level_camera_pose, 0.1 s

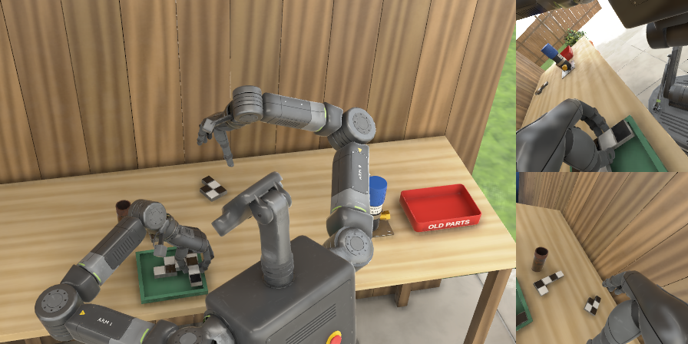R -82 1132 1411, 0 100 0, -66 0 75, 96, tips 15 -12 123, 21 106 124, 4 106 125, -13 107 122, -28 104 102. L -132 1372 1230, 0 100 0, -98 0 -21, 24, tips 15 -25 125, 23 -64 125, 6 -64 125, -10 -43 56, -22 -42 51. Base. Camera 1420, 2 65 76, 100 -2 0
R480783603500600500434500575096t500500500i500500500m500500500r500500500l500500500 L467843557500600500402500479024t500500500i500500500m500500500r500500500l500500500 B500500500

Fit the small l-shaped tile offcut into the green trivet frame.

L468843558500600500402500479010t502482495i499508497m499508497r500501500
